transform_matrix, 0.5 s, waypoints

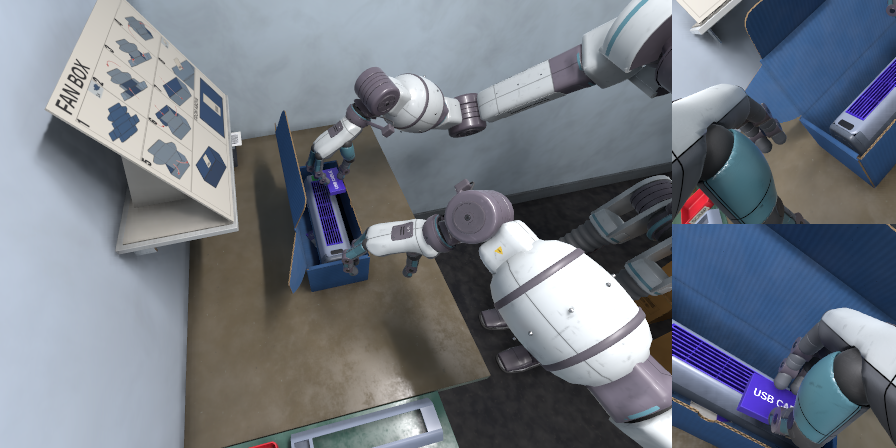R 773 -228 169, 0 0 -100, 100 9 0, 24, tips 21 38 152, 30 79 153, 7 85 154. L 712 97 211, 9 -2 -100, -96 26 -9, 92, tips 21 -2 153, 30 -114 154, 6 -115 155. Base. Camera 840 462 846, -6 -61 -79, -99 13 -3
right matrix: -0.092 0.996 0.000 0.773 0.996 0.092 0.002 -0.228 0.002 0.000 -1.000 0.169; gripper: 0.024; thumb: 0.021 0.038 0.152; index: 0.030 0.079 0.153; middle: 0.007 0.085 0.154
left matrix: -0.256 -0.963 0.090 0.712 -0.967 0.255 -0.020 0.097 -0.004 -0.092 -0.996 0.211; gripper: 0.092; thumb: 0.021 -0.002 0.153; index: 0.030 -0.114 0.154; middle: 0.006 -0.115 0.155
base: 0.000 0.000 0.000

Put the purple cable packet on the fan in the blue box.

right matrix: -0.092 0.996 0.005 0.799 0.996 0.092 0.003 -0.160 0.002 0.005 -1.000 0.166; gripper: 0.009; thumb: 0.025 0.066 0.141; index: 0.030 0.062 0.147; middle: 0.006 0.075 0.150
left matrix: -0.256 -0.962 0.089 0.712 -0.967 0.255 -0.021 0.097 -0.002 -0.092 -0.996 0.211; thumb: 0.021 -0.001 0.154; index: 0.030 -0.115 0.154; middle: 0.006 -0.114 0.154
